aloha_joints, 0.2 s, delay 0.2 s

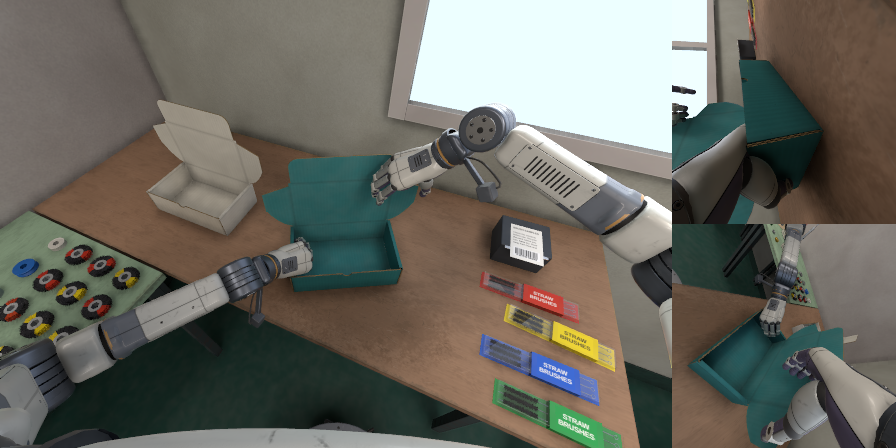R joints 66 41 -63 93 89 -67 -63, 586 -117 224, 35 0 -94, -17 98 -7, 84, tips 15 -3 125, 21 97 125, 4 96 125, -12 97 122, -28 97 106. L joints 23 42 -58 104 13 -29 -29, 543 129 30, 74 14 -65, -16 99 3, 5, tips 8 -29 123, 21 -48 125, 4 -49 124, -13 -48 122, -27 -49 109. Torso joints 718. Base. Head 3 50. Camera 127 4 675, 64 3 -77, 5 -100 0
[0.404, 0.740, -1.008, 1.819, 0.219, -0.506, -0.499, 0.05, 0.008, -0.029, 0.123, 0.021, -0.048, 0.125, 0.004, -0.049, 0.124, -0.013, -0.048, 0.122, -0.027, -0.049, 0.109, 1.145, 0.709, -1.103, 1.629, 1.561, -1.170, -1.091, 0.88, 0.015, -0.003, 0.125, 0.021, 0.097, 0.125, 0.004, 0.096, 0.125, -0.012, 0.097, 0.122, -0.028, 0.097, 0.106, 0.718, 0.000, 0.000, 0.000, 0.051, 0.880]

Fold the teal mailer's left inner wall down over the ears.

[0.359, 0.687, -1.005, 1.700, 0.166, -0.413, -0.506, 0.00, 0.012, -0.047, 0.118, 0.020, -0.040, 0.121, 0.004, -0.046, 0.123, -0.012, -0.044, 0.120, -0.027, -0.049, 0.109, 1.132, 0.708, -1.110, 1.624, 1.556, -1.155, -1.101, 0.87, 0.015, -0.003, 0.125, 0.021, 0.097, 0.125, 0.004, 0.096, 0.125, -0.012, 0.097, 0.122, -0.028, 0.097, 0.107, 0.759, 0.000, 0.000, 0.000, 0.054, 0.879]
